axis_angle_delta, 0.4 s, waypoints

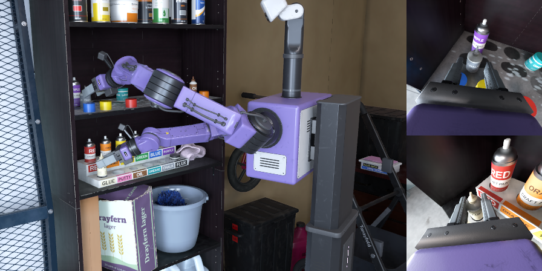R 708 223 947, 72 55 -42, 61 -79 0, 33. L 708 249 1217, 90 -7 -42, -8 -100 0, 50. Base. Camera -499 1412 1422, 52 -83 -22, -85 -53 0

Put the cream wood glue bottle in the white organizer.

right position: 0.0 0.0 -2.1; rotation: 0.21 0.51 -0.83 0.1; gripper: 0.0
left position: 4.1 -0.4 -1.5; rotation: -0.17 -0.98 -0.03 0.2
